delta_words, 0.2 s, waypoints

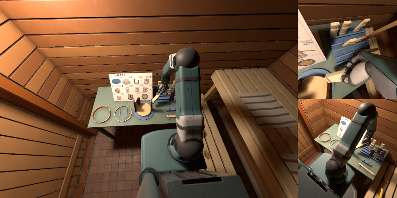R 98 759 537, -51 76 -41, 69 64 34, 7, tips 15 35 124, 24 57 125, 7 57 125. Base. Head -4 58. Camera 1744, 0 85 53, 100 0 0

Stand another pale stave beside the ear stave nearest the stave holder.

R right 5 down 37 away 1 cw 1 close 7t502512496i499495498m499494497
